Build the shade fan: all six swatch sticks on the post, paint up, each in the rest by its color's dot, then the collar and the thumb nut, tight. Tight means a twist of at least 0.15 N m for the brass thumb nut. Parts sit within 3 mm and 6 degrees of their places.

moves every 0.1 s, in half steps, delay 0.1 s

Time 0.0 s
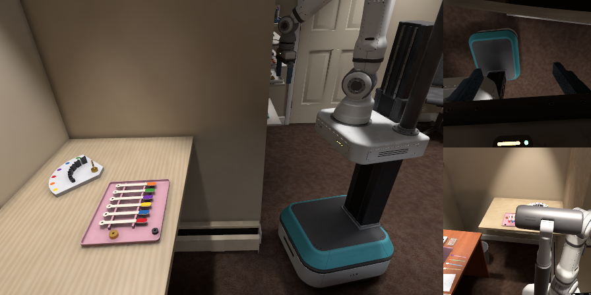C530 R567592565500600500480500598110e631482522

hold
R505500487500506500500
R512500466500514500500
R521498429500530500500
R526498390500550500500
R522500364500564500500
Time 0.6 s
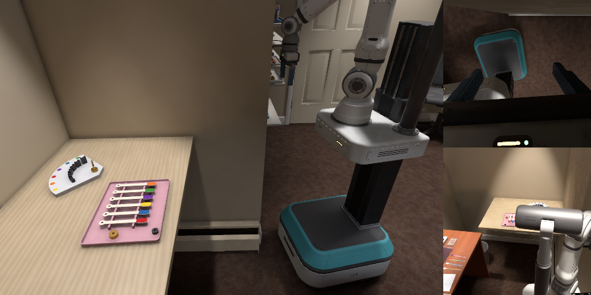C530 R570592552500600501500499600110e640482517

R506500355500574500500
R483500359498578499500
R454500366497584501500
R431500379497582501500
R412500399497576501500
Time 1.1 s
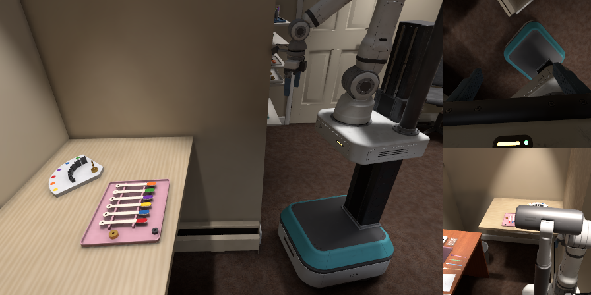C530 R564592518500600502563499578110e642482520

R412502425496562500500
R429506451497544501500
R456506475497526501500
R480504490
hold
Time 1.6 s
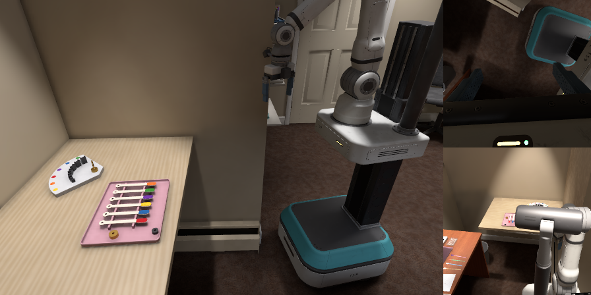C530 R550593507500600500585500552110e626482519

R498500499500500500500
hold
hold
hold
hold
B500500504
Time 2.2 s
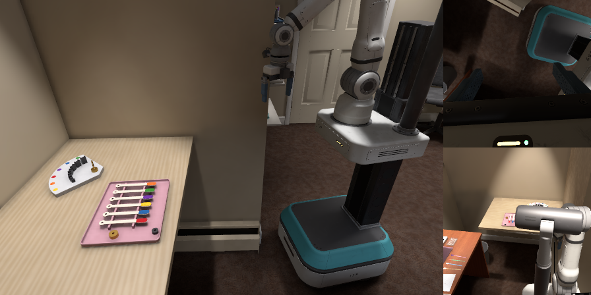C530 R550593507500600500585500552110e625482519

B500500512
B500500523
B500500536
B500500549
R501500498 B500500562
B500501574
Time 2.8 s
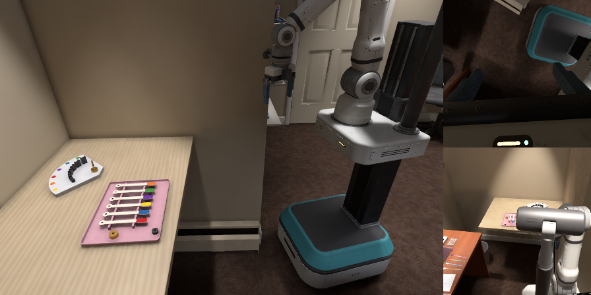C530 R551593500500600500581500558110e626482517

B501501585
B501502595
R499502497 B501502603
B500502612
B501504617
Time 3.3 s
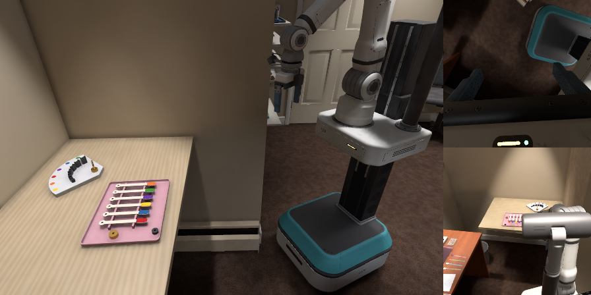C530 R558594481500600500567500574110e627482513

R500500496 B501504620
B499502623
B501506622
B504509616
B500503608
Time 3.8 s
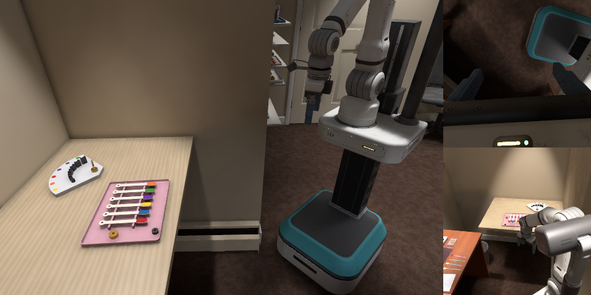C530 R577593453500600500540500592110e632482507

B500504607
B503510593
B500506585
B500504583
B502509573
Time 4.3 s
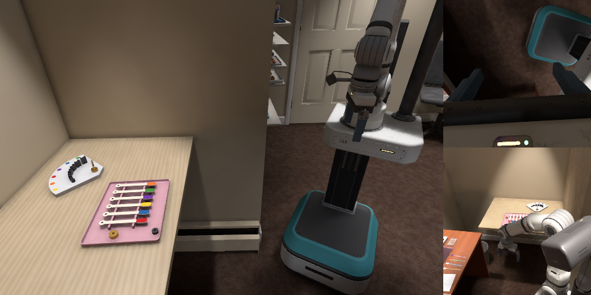C530 R598593437500600500512500599110e636482503

R506506485 B499507564
B497505557
B498508547
B498509538
B497507528
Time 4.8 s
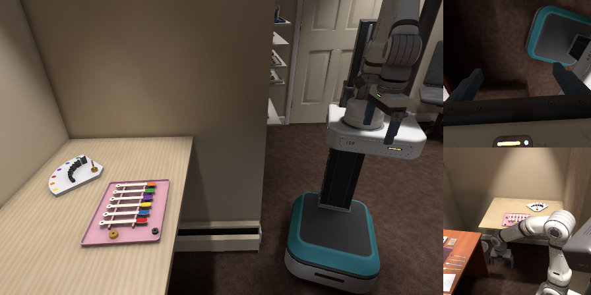C530 R614594428500600500495500600110e639482501

hold
R501500498
R499502497
hold
R498498504
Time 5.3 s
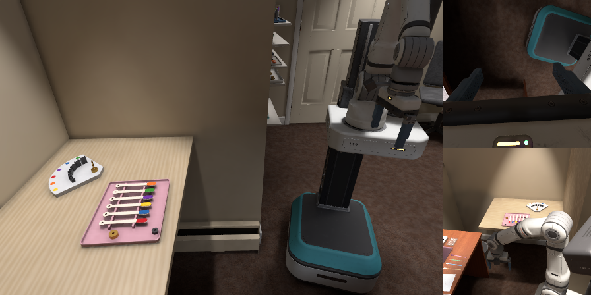C530 R616594427500600500492500600110e639482500

hold
hold
R500500500
hold
hold
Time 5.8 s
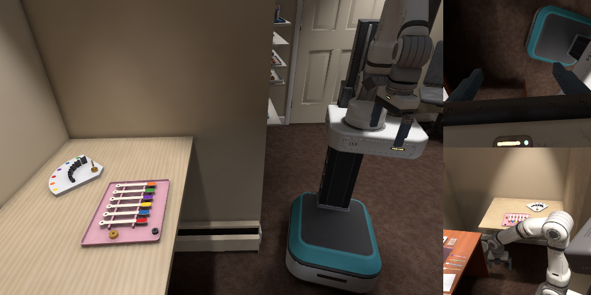C530 R616593428500600500492500600110e639482501

B500500500
B501500499
B503500496
B507500491
B512500485
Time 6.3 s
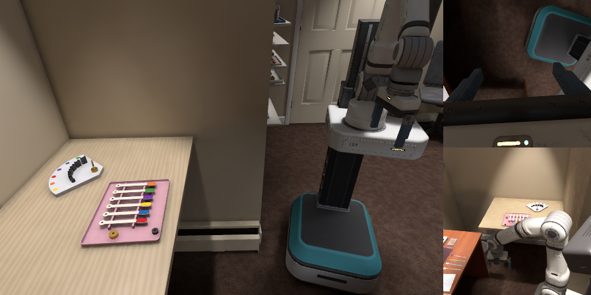C530 R615593426500600500492500600110e639482499

B516500477
B521499468
B526498461
R498500499 B531498454
B534497447
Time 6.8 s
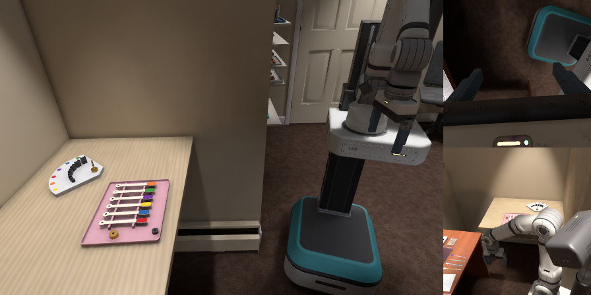C530 R607593417500600500497500600110e635482488

B538496442
R498502499 B542495437
B546495435
B549494433
B552493430
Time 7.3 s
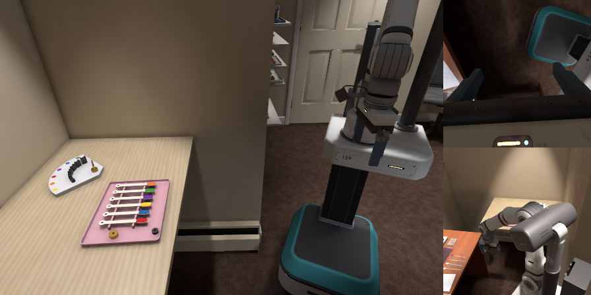C530 R586594403500600500511500599110e623482470

R497500501 B554492429
B556491429
B557490429
B560489431
B560490436
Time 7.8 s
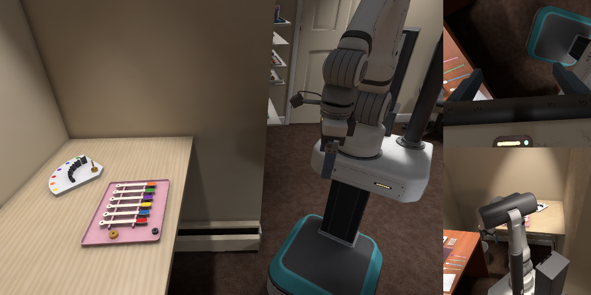C530 R554594391500600500531500595110e604482448

B560489437
B561487441
B562487443
B561487442
R503498499 B562486444
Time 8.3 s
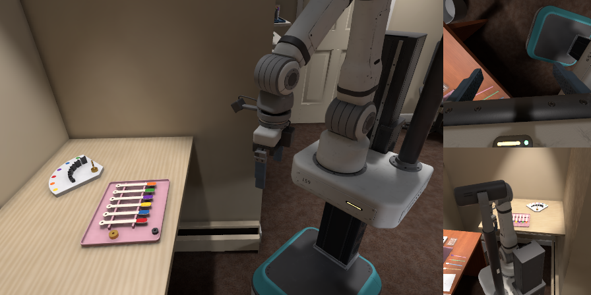C530 R519593383500600500550500586110e580482429

B560486444
B558486445
B556485450
B555484454
B551484456
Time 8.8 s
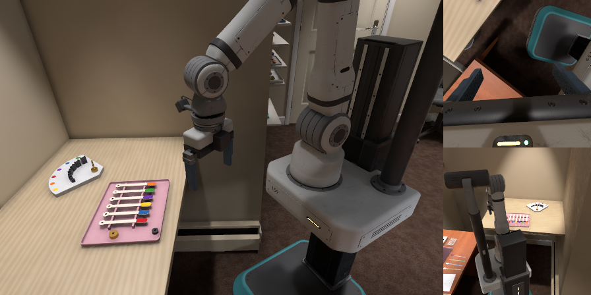C530 R484594382500600500566500575110e553482415

B548483458
B545482461
B541482464
B537482467
B534481471
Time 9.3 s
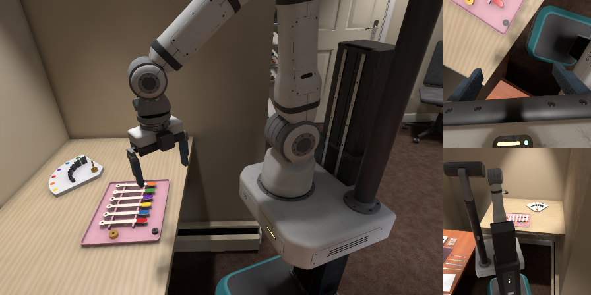C530 R458593385500600500576500565110e531482408

B530480474
B525480478
B520480483
B515479490
B511479496
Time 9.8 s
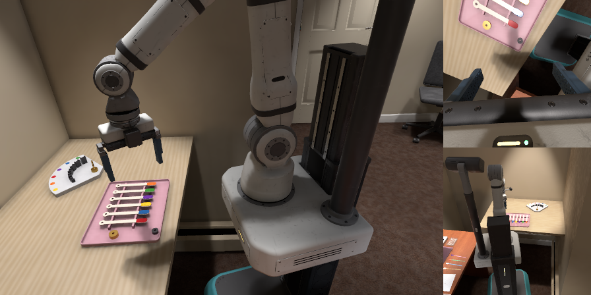C530 R443593389500600500582500557110e518482405

R501500498 B507478501
hold
hold
hold
hold
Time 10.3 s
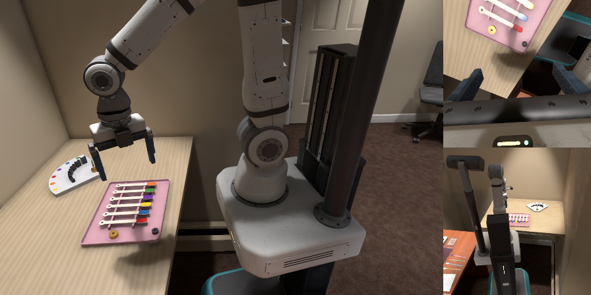C530 R440593389500600500582500557110e515482405

hold
R496508505500512500460 B500500500
R491520511500526500460
R476540522500552500460
R468556535500576500500
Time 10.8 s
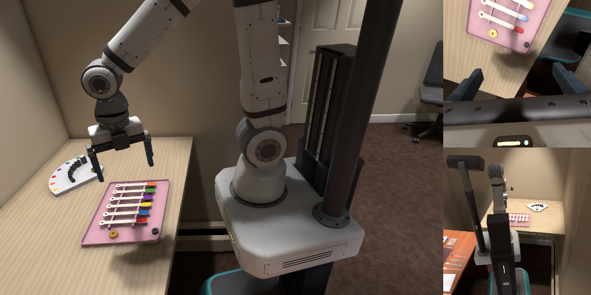C530 R437598390501600500591499541100e510483404

R462572545502598501460
R452584549502610501460
R449588550502616501460
R453588552501620503460
R453590550501620503460
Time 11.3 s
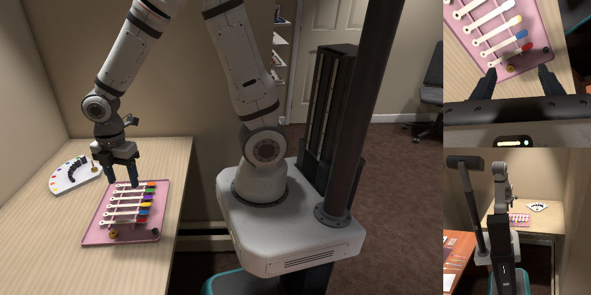C530 R427618403501600500587499450055e487489405

R452588549501616503466
R455580546502606501500
R462568540502592501500
R473548528502566501500
R484528517499542502500
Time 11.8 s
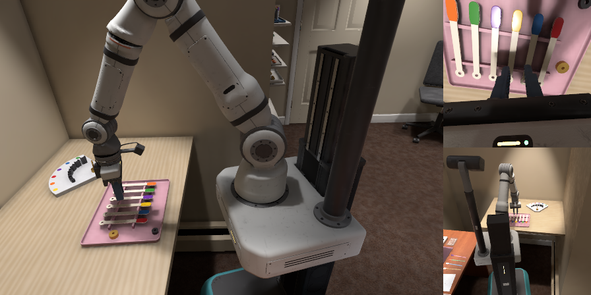C530 R416636413501600500520500402021e466500410

R492512508499520502500
hold
hold
R500500500
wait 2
R502512501
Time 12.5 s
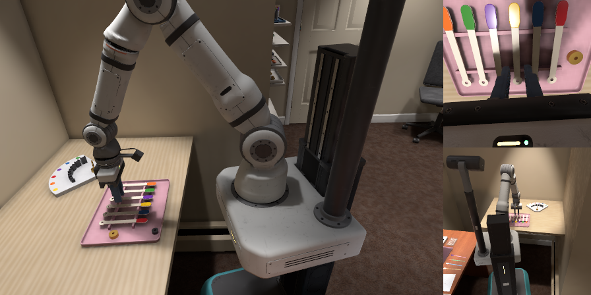C530 R415638414500600500511500401021e465501411

R502526501500502500500
R501536503
R499536502
R500526500
R500518500
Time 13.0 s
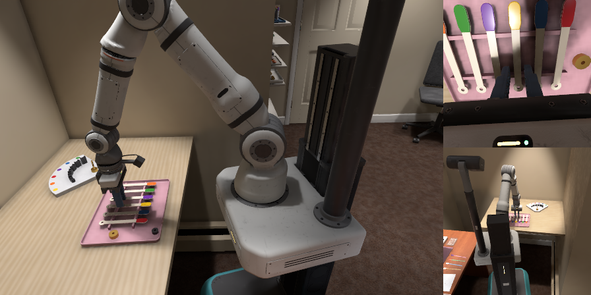C530 R416645414500600500510500401021e459505412

R500510500
hold
hold
hold
R500500500500500500479
hold
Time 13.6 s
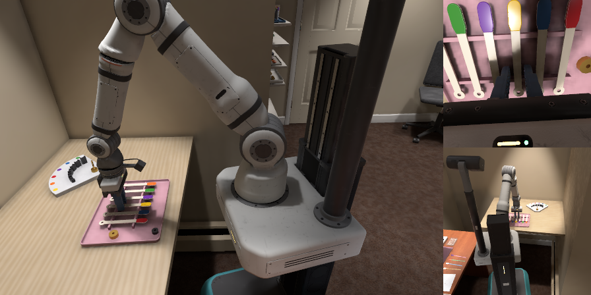C530 R416647414500600500510500401021e458506412

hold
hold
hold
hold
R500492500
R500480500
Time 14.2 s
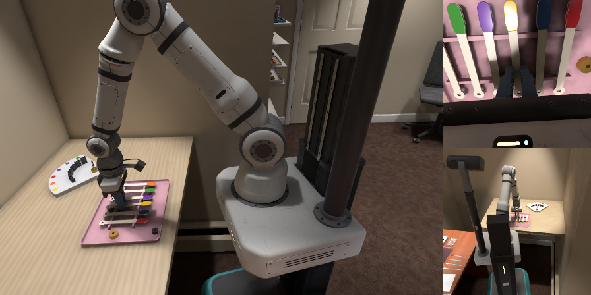C530 R415647414500600500510500401011e459506412

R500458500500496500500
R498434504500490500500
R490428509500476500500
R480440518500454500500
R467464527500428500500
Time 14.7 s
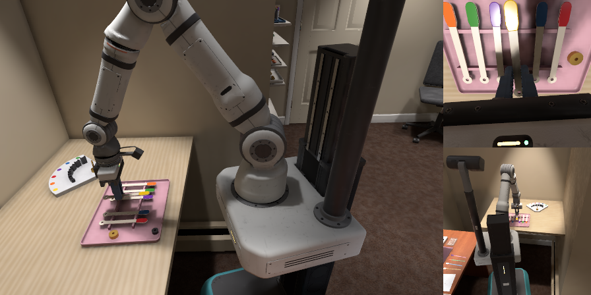C530 R414634416500600500522500402012e468499412

R457484536500406500500
R451496540500394500500
R448500541500386500500
R450502542500384500500
R450500542500384500500
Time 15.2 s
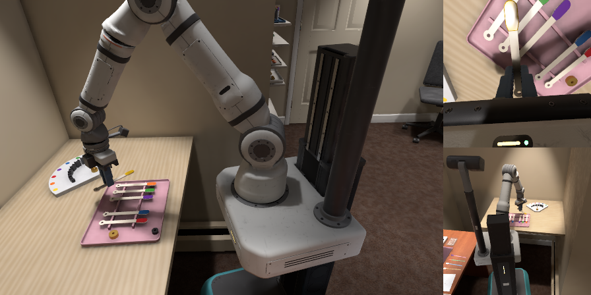C530 R403631425500600500588500453011e463503417

R450500542499384502500
R448500541499384502500
R448500543500384500500
R449500544500384500500
R450500542500384500500
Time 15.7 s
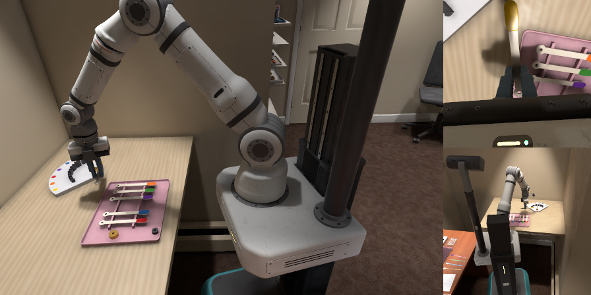C530 R390631435500600500587500549011e456510422

R450500542499384502500
R448500541500382500500
R448500543500382500500
R448500543500384500500
R449500544499384502500
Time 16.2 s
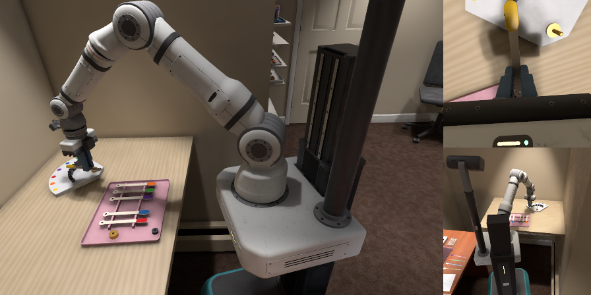C530 R377631446501600500504500600011e449519428

R454500539499390502500
R458500534499402502500
R467502527500424500500
R477504519500448500500
R489506511502470501500
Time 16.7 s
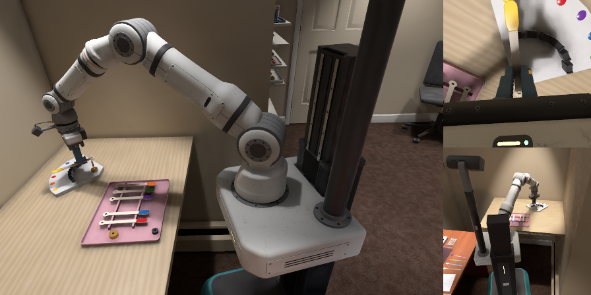C530 R367631455501600500429501571011e443527432

R497504503
hold
R500500500
hold
hold
R500502500
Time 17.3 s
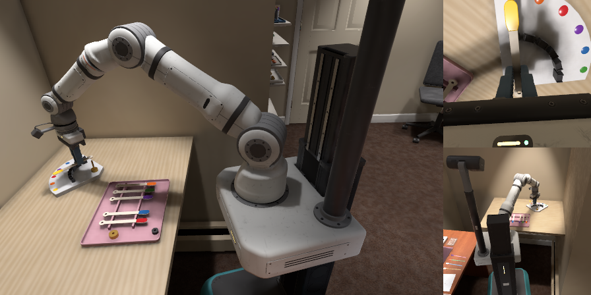C530 R366632456500600501424500564011e443528432

R501506498
R503508499
R503508499
R502508501
R500508500
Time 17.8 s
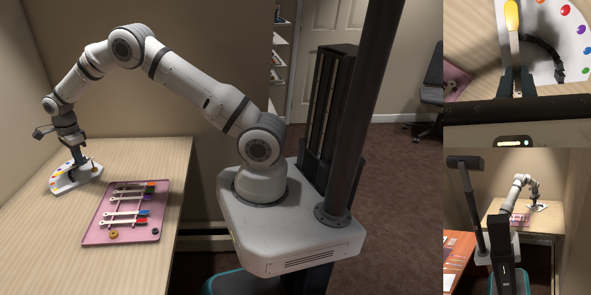C530 R366634455500600501424500565011e443528432

R500508500
R500510500
R502512501
R502512501
R500510500
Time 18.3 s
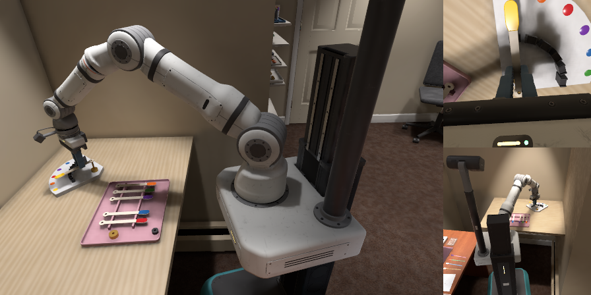C530 R366637456500600501424500565011e442530432

R500510500
R500512500
R500512500
R500512500
R500510500
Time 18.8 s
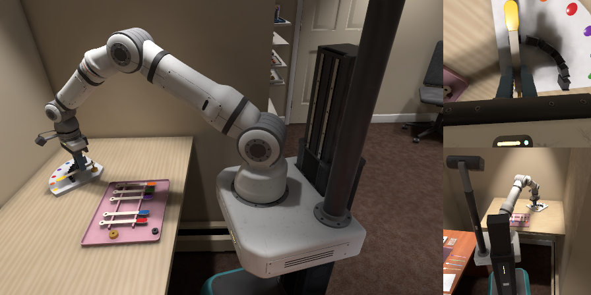C530 R366640456500600501424500565011e441531433

R501512498
R501512498
R500512500
R500510500
R500512500
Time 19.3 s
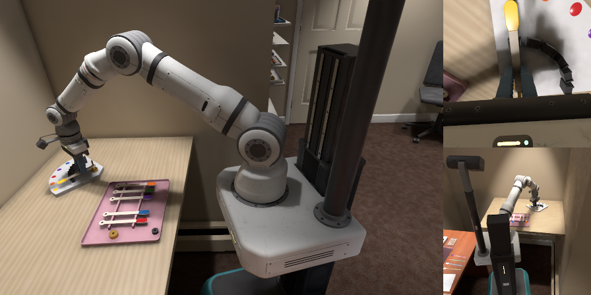C530 R366642455500600501424500565011e440533433

R500512500
R500510500
hold
hold
R502500501500500500510
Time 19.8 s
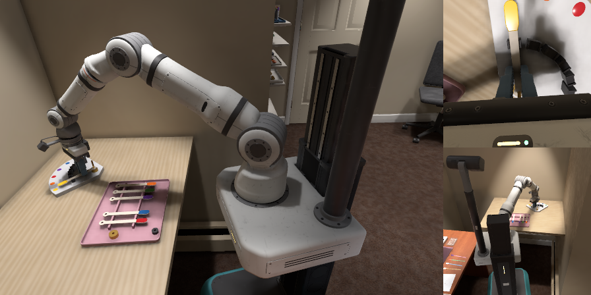C530 R366644455500600500424500564011e440534433

R502500501500500500508
hold
R500500500
R500492500
R500478500
R501458498500504500500
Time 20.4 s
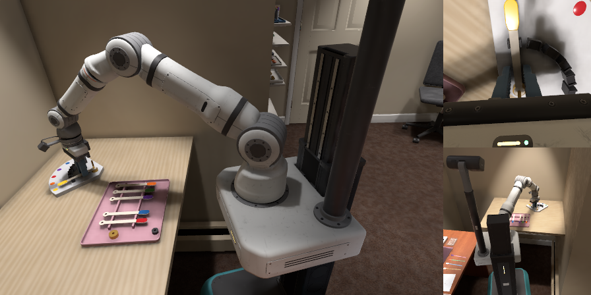C530 R366644456500600500424500564019e440533433

R505440498500510500503
R512440496500528500500
R522458494500554500500
R534482490500580500500
R543496485500602500500
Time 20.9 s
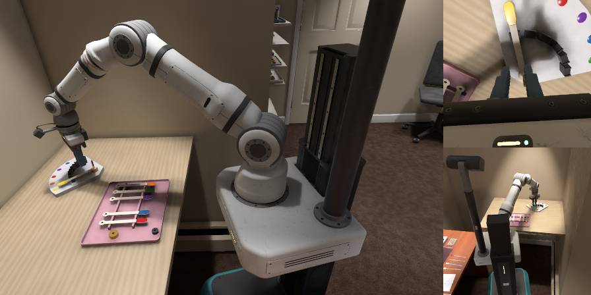C530 R369632455500600500443500582022e446524431

R550498484500614500500
R550498484500620500500
R552500485500622500500
R553500483498622499500
R553500483498622499500
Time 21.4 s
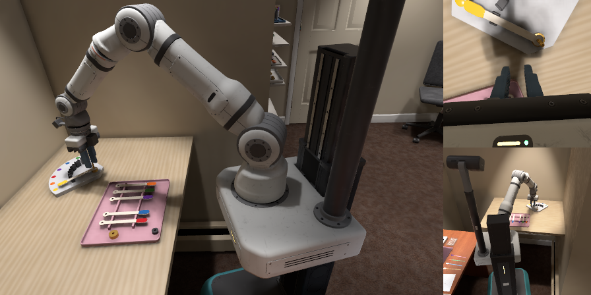C530 R381632451499600500539500592022e452515429

R550498484501622498500
R552500485501622498500
R550500484500622500500
R552498485500622500500
R552498485500622500500
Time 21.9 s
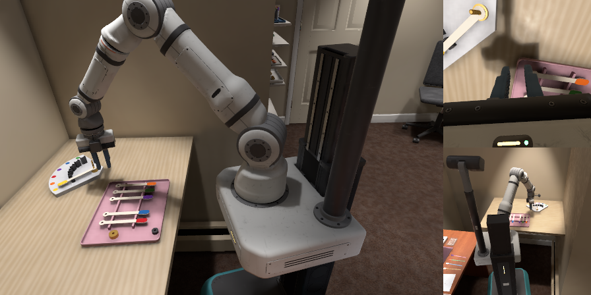C530 R394632447500600500599500511022e459508427

R552500485500622500500
R550500484500622500500
R550500484499622497500
R548498483500618500500
R545506486500606500500
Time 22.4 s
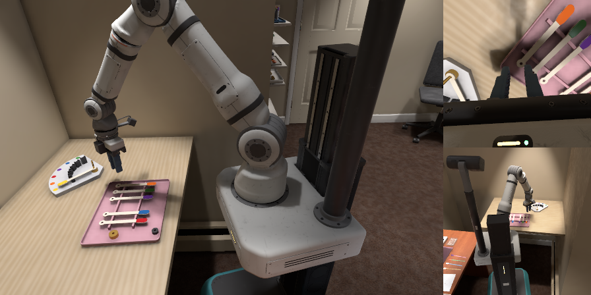C530 R407632443500600500558500419022e466502425

R537516489500584500500
R525528493501558498500
R512532496501532498500
R505526498
R503516499
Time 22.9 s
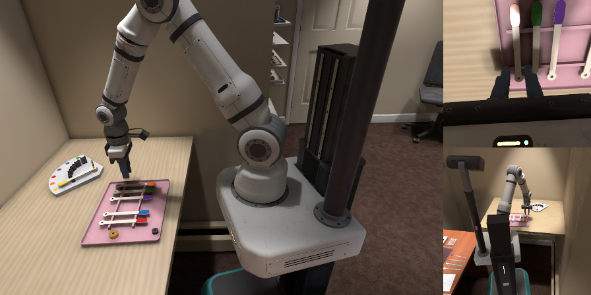C530 R414637441500600500507500400022e465503425

R500504500500500500500
hold
hold
hold
R500512500
R498526499
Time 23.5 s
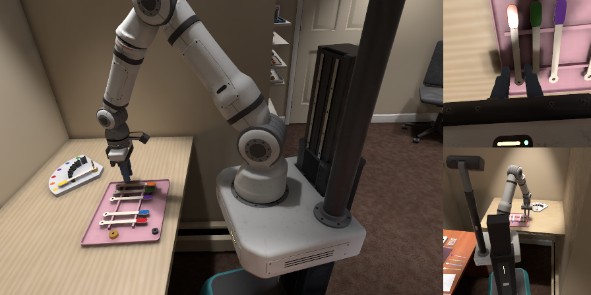C530 R414639441500600500507500400022e464504425

R498534499
R500532500
R502524501
R502516501
R499508502
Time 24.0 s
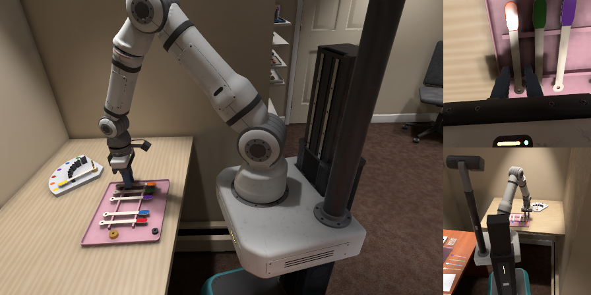C530 R414646441500600500507500400022e459508427

R500504500
R500502500
hold
hold
R500500500500500500478
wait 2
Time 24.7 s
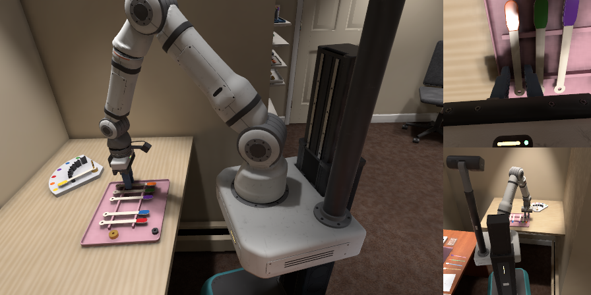C530 R414647441500600500507500400022e459508427

hold
hold
hold
R500498500
R500486500
R500472500500498500500
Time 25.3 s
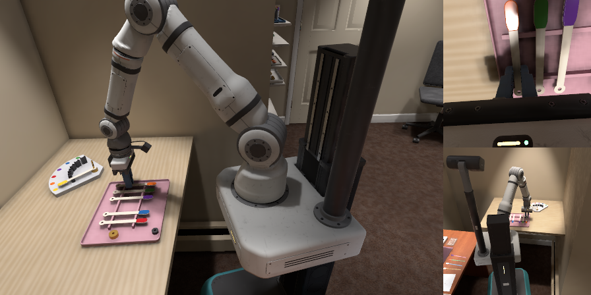C530 R414646441500600500507500400011e460508427

R497448501499494502500
R493430501500486500500
R482434506500466500500
R472452510500442500500
R462476514498418499500
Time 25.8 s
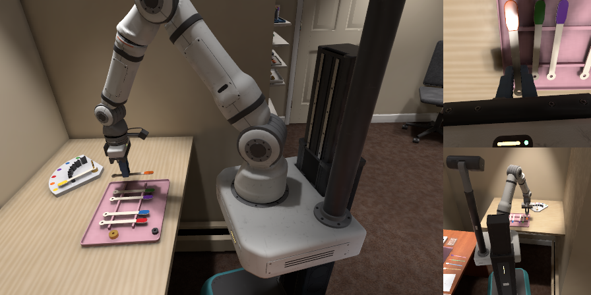C530 R411633441500600500523500403011e467501425

R452490517498400499500
R447500517500390500500
R445502518499388502500
R447500519499386502500
R446500521499386502500
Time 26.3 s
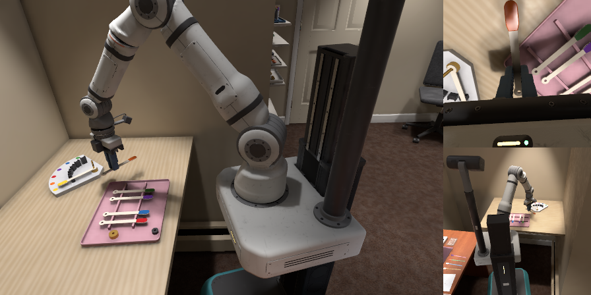C530 R399631445500600500590500457011e461507427

R444500520500386500500
R445500518500386500500
R445500518499386502500
R447500519499386502500
R447500519500384500500
